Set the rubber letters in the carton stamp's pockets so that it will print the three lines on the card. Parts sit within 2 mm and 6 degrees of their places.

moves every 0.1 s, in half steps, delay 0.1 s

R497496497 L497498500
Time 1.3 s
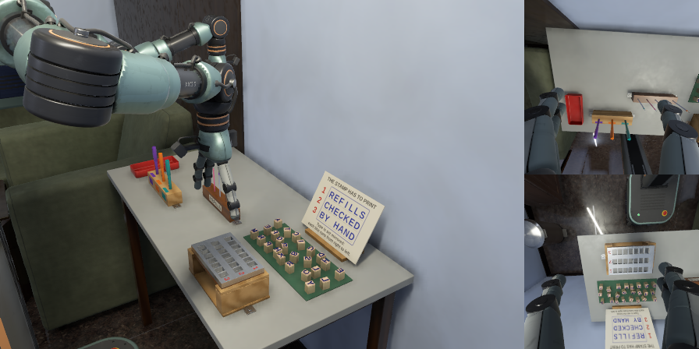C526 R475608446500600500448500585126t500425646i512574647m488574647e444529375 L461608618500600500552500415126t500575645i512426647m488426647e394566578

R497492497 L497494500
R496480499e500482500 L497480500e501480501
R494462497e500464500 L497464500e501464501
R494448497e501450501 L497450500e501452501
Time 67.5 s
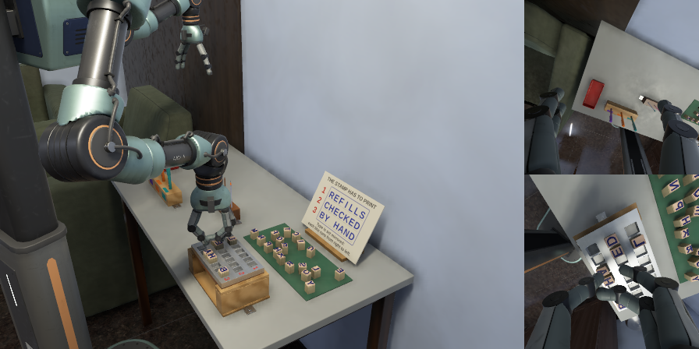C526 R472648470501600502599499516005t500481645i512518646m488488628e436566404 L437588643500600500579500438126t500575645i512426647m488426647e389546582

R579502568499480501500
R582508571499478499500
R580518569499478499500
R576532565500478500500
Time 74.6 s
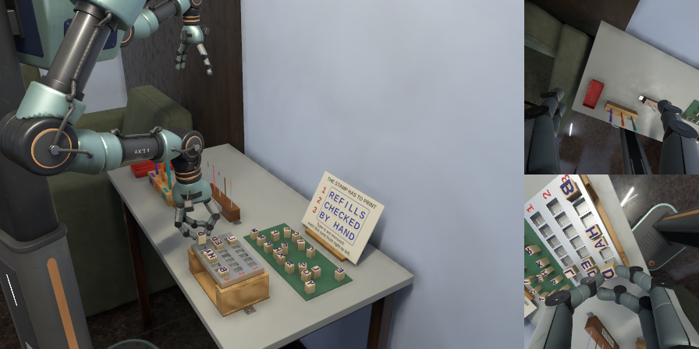C526 R459649477510599504401510489002t500482646i512512645m488488628e406565416 L437588643500600500579500438126t500575645i512426647m488426647e389546582

R499512499
R500518497
R501520499
R500518500
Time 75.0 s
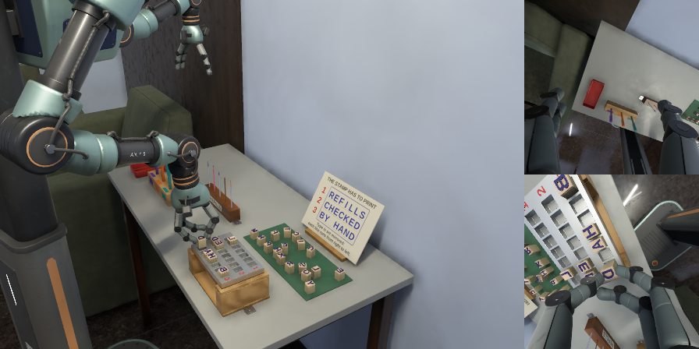C526 R459653477511599505401512489002t500482646i512512645m488488628e406565416 L437588644500600500579500438126t500575645i512426647m488426647e389546582

R499514499
R499512499
R499506499
hold
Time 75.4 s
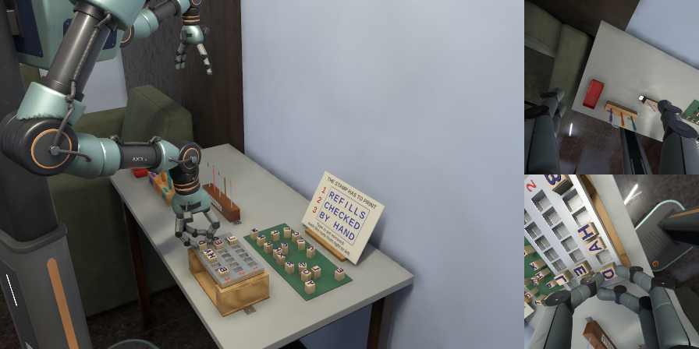C526 R459656477511599505401512489002t500482646i512513645m488488628e407566417 L437588643500600500579500438126t500575645i512426647m488426647e389546582

hold
Rt500499498i500503499
Rt500497499
Rt500496499i500503499
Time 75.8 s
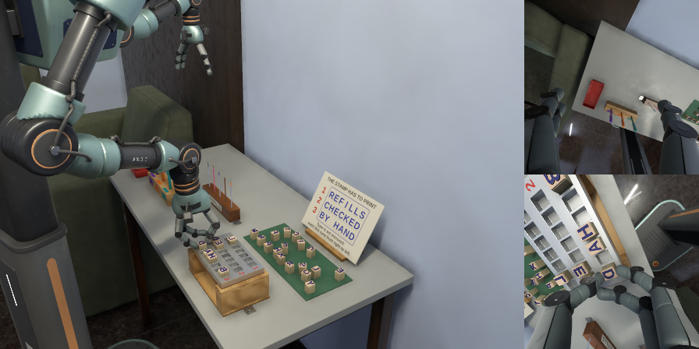C526 R459656477511599505401512489004t500480645i512515644m488488628e406566417 L437588643500600500579500438126t500575645i512426647m488426647e389546582

Rt500498499i500503499
Rt500500499i500505500
Rt500502500i500503501
Rt500503501
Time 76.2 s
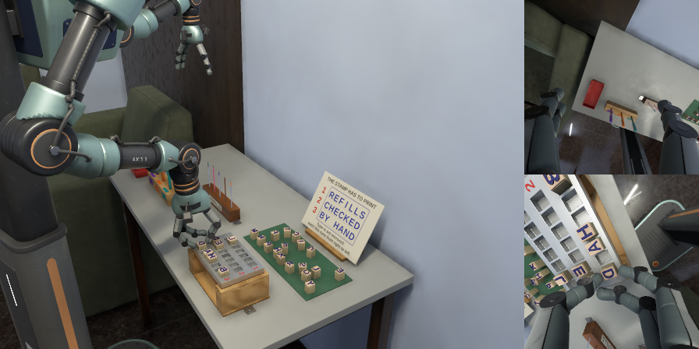C526 R459656477511599505401512489006t500480644i512519644m488488628e406566417 L437588643500600500579500438126t500575645i512426647m488426647e389546582

Rt500502501
Rt500501501
Rt500501500
Rt500502500
hold
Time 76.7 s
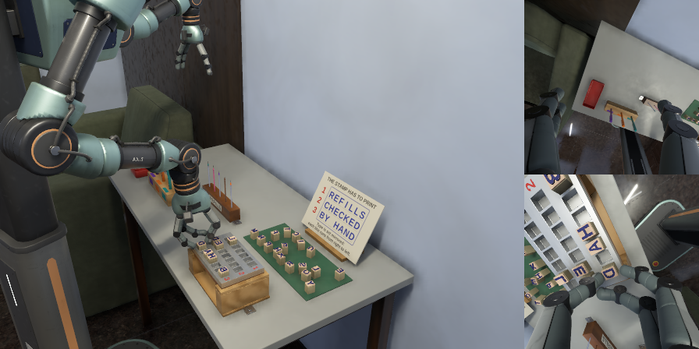C526 R459656477511599505401512489005t500481645i512519644m488488628e406566417 L437588643500600500579500438126t500575645i512426647m488426647e389546582

Rt500502499
R499498499
R499486499
R500474500t500501499
